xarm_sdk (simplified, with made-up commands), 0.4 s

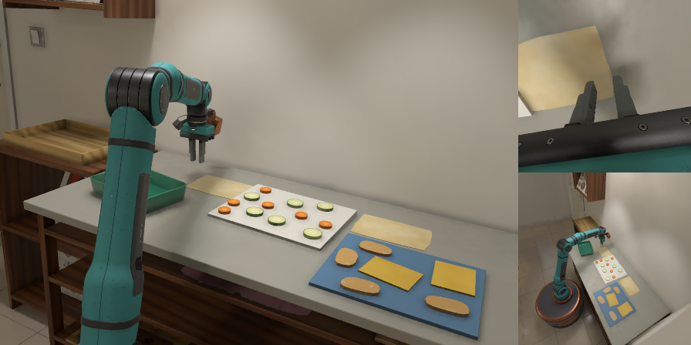R 789 213 84, 0 -3 -100, 8 100 -3, 24. Camera -574 -574 600, 87 35 -33, 40 -92 7
arm.set_servo_cartesian([789.5, 212.5, 84.1, -178.4, 0.3, 175.7])
arm.set_gripper_position(189)

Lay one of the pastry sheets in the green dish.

arm.set_servo_cartesian([788.2, 211.9, 56.5, -178.3, -0.3, 176.2])
